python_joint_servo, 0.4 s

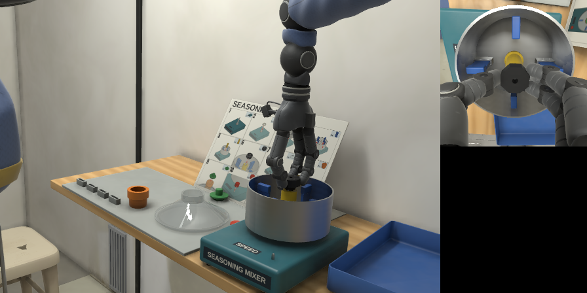R joints 103 61 -113 112 -77 0 157, 675 -425 192, 1 -1 -100, 96 -29 1, 34, tips 0 -28 177, 15 28 178, -15 29 178. Torso joints 845. Base. Camera -327 -744 523, 87 43 -25, 46 -89 5
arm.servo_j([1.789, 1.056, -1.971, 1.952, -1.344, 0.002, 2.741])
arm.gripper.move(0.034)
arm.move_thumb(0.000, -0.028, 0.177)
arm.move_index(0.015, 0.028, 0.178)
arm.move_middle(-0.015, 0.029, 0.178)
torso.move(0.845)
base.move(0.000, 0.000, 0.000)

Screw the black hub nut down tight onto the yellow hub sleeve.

arm.servo_j([1.836, 1.044, -2.043, 1.955, -1.306, 0.013, 2.750])
arm.gripper.move(0.041)
arm.move_thumb(0.000, -0.033, 0.177)
arm.move_index(0.015, 0.032, 0.178)
arm.move_middle(-0.015, 0.033, 0.178)
